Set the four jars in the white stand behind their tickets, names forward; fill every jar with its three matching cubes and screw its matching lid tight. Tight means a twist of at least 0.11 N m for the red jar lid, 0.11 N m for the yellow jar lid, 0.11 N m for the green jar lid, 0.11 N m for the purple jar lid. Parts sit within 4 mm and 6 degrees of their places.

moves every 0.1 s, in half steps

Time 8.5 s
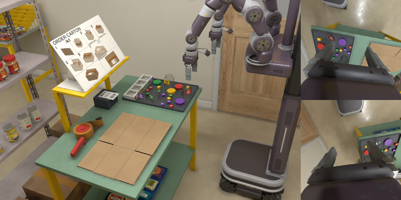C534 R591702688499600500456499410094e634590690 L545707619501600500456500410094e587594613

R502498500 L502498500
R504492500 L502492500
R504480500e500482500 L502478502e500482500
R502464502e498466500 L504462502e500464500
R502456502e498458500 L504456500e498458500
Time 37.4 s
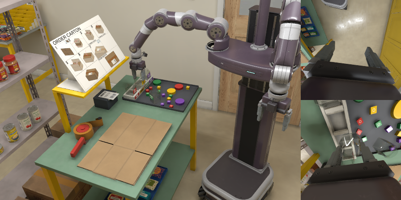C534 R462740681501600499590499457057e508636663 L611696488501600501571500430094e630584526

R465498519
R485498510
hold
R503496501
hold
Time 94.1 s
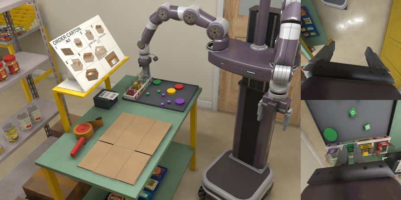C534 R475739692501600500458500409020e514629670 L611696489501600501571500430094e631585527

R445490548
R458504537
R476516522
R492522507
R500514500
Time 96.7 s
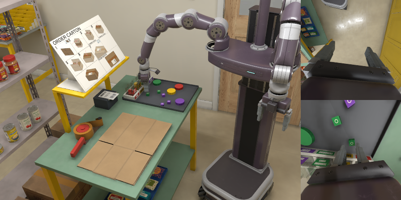C534 R475757670501600500490500401032e508640658 L611696488501600501571500430094e630585527

R504504494501498502500
hold
hold
hold
hold
R503514501500510500500
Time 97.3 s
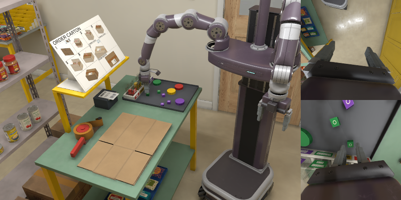C534 R475758669500600500490500401032e508640658 L611696488501600501571500430094e630585527

R503532503500518500500
R503534503500512500500
R503526501
hold
hold
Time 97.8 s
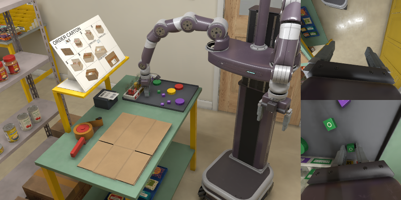C534 R475765670501600500482500402032e508648658 L611696489501600501571500430094e630585527

R504498499
R503498501500500500468
R503498501
hold
hold
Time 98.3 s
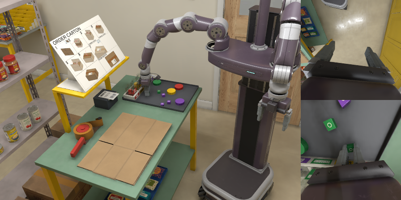C534 R475765670501600500482500402020e508648658 L611696489501600501571500430094e630585527

R502494499
R501474502
R500450506500502500500
R493432526500508500500
R484422549500512500500
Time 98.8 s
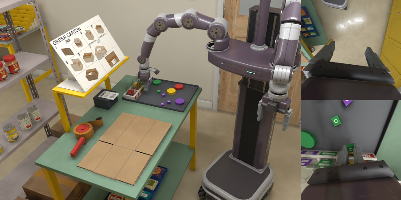C534 R474754674500600500478500402020e509640659 L611696488501600501571500430094e631585527

R479416563500516500500
R477418570500518500500
R475428571500518500500
R475444571500518500500
R476476568500518500500
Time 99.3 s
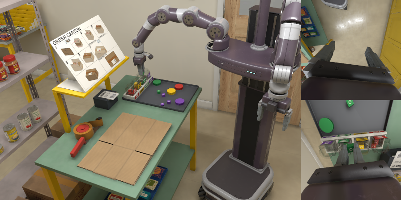C534 R468736691500600500464500407020e513631668 L611696489501600501571500430094e630585527

R479508563500514500500
R486526542502510499500
R494530517
R501518504
hold
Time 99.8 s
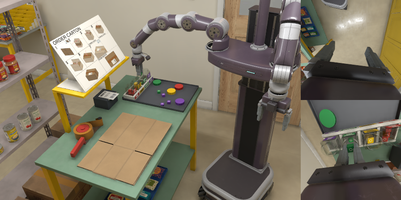C534 R464741700501600500457500410020e513643672 L611696489501600501571500430094e631585527

hold
R503498501
hold
hold
R502498499
hold
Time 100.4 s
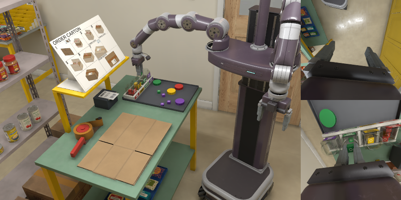C534 R464741700501600500457500410020e513643672 L611696489501600501571500430094e631585527

R502498499501500502510
R502498499501500502509
hold
hold
R504494500498500501503
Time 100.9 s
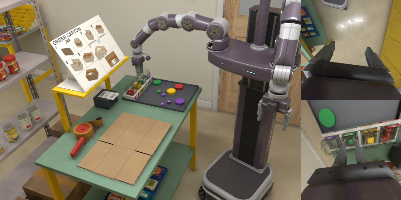C534 R464741700500600500457500410029e513643672 L611696489501600501571500430094e631585527

R509484497498498501500
R517476487500494500500
R533484473500488500500
R549498460500482500500
R563518451500478500500
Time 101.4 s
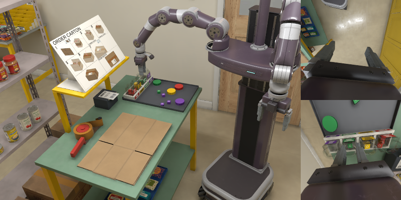C534 R471739695499600500465500406032e514632671 L611696489501600501571500430094e631585527

R571536444499474498500
R571548444499472498500
R568552447500472500500
R563550451498476501500
R554544456497480499500e491516493 Le501500502
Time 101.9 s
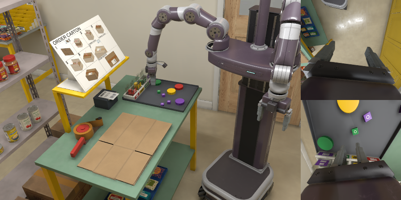C534 R489752680500600500489500401032e514632667 L611696489501600501571500430094e630585527

R541532468499484498500
R527520480500490500500
R514508491
R506500498
hold
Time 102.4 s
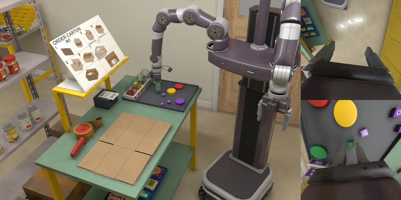C534 R495757675500600500498500400032e513634666 L611696489501600501571500430094e631585527

hold
hold
R504516499
R504532499
R504532499
R502524499
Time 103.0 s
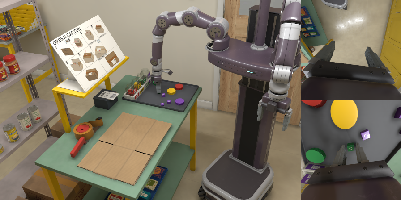C534 R495764675501600500497500400032e512639666 L611696489501600501571500430094e631585527

R502514499501498502500
hold
hold
R503496501500500500468
hold
